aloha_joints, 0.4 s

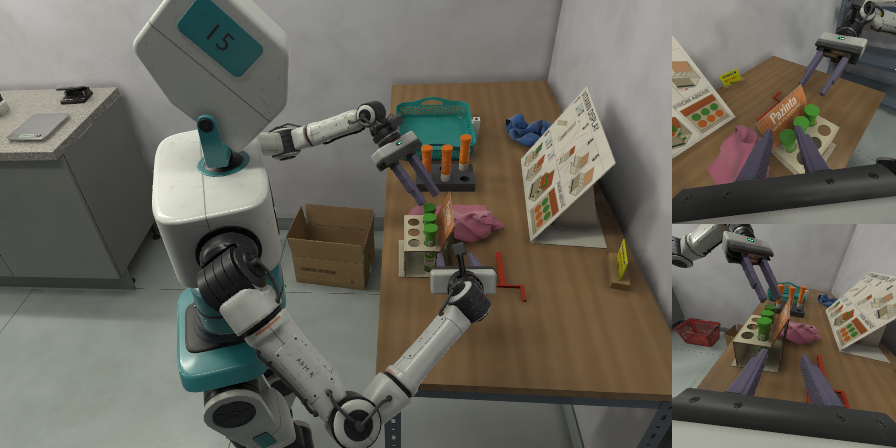R joints 31 38 -28 97 -87 59 -50, 538 -79 123, 30 85 -42, 95 -33 2, 60. L joints 45 43 -33 105 -99 71 -22, 544 117 169, 36 -67 -65, -88 -47 0, 41. Torso joints 387. Base. Camera 120 -895 966, 14 77 -63, 97 -23 -8
[0.794, 0.759, -0.580, 1.829, -1.728, 1.231, -0.380, 0.32, 0.548, 0.655, -0.490, 1.698, -1.518, 1.035, -0.870, 0.47, 0.387, 0.000, 0.000, 0.000]

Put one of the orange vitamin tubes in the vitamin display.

[0.740, 0.892, -0.514, 1.933, -1.899, 1.169, -0.057, 0.38, 0.548, 0.655, -0.489, 1.698, -1.517, 1.035, -0.870, 0.47, 0.387, 0.000, 0.000, 0.000]
